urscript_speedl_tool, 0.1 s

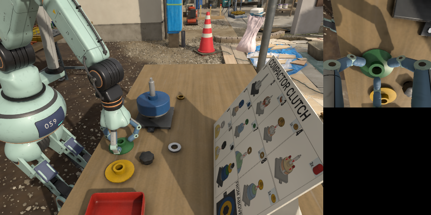R -165 472 546, 0 100 -1, 85 -1 -53, 52, tips 0 -36 133, 29 16 132, -28 16 132. Base. Camera 480, -3 52 85, 100 6 0

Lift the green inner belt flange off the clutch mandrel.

speedl(in_tool([0.000, 0.002, -0.116, 0.00, 0.00, 0.00]), a=5)
rq_move(165)
set_thumb([0.000, 0.038, -0.009])
set_index([0.000, 0.000, 0.000])
set_middle([0.000, 0.000, 0.000])
set_base([0.000, 0.000, 0.00])
